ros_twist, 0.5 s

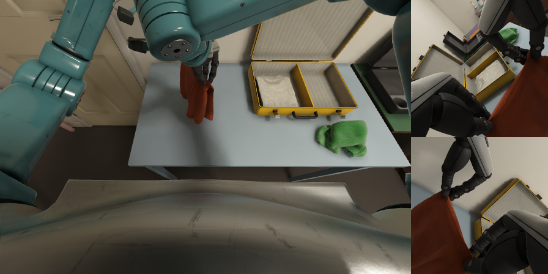R 437 2 270, 5 -7 -100, 89 -45 8, 1, tips 17 35 125, 22 53 126, 4 49 127. L 550 64 270, 5 -6 -100, -19 98 -7, 0, tips 15 -40 125, 21 -52 126, 4 -50 125. Base. Head 1 66. Camera 129 1 553, 41 0 -91, 1 -100 0

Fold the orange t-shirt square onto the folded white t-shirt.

right_twist: {linear: {x: 0.029, y: -0.042, z: 0.031}, angular: {x: -0.09, y: -0.08, z: 0.48}}
right_gripper: {position: 0.000}
right_thumb: {thumb_x: 0.000, thumb_y: 0.000, thumb_z: 0.000}
right_index: {index_x: 0.000, index_y: 0.000, index_z: 0.000}
right_middle: {middle_x: 0.000, middle_y: 0.000, middle_z: 0.000}
left_twist: {linear: {x: -0.011, y: 0.008, z: 0.032}, angular: {x: -0.09, y: -0.07, z: 0.46}}
left_gripper: {position: 0.000}
left_thumb: {thumb_x: 0.000, thumb_y: 0.000, thumb_z: 0.000}
left_index: {index_x: 0.000, index_y: 0.000, index_z: 0.000}
left_middle: {middle_x: 0.000, middle_y: 0.000, middle_z: 0.000}
cmd_vel: {linear: {x: 0.000, y: 0.000}, angular: {z: 0.000}}
head: {pan: 0.00, tilt: 0.00}
